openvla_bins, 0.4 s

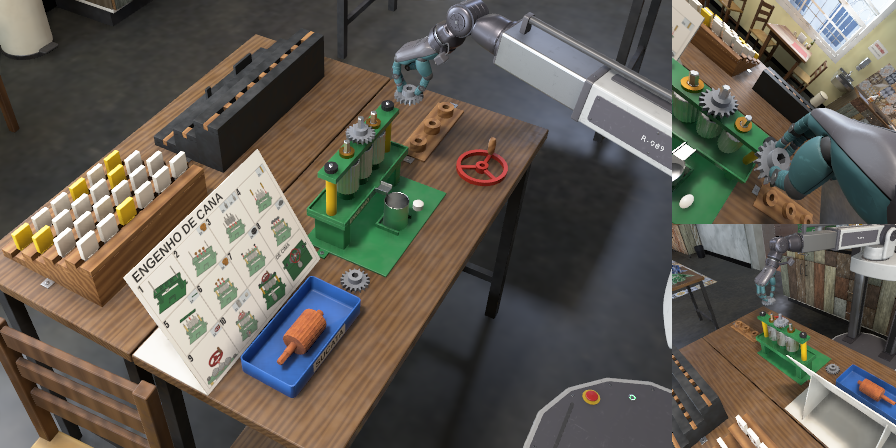R 166 -307 1769, 1 70 71, -87 -34 36, 23, tips 15 28 121, 23 66 122, 6 65 123, -8 28 64, -17 31 56. Base. Camera 1324, 0 -71 -70

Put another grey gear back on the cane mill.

75 146 110 128 125 123 22 128 128 128 128 128 128 128 128 128 128 128 128 128 128 128 128 128 128
